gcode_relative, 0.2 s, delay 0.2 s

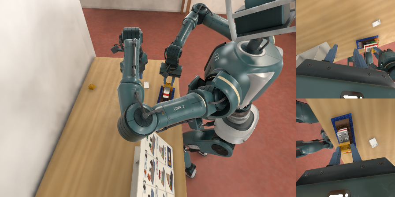R 308 84 146, 1 0 -100, 89 45 1, 30. L 356 298 303, 0 -1 -100, -1 -100 1, 50. Base. Camera 1 650 815, 38 -48 -79, -77 -64 2

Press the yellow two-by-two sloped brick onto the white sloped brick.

T1 G91 G1 X0.0 Y0.0 Z-2.8 A-0.1 B0.1 C0.1 S1.1
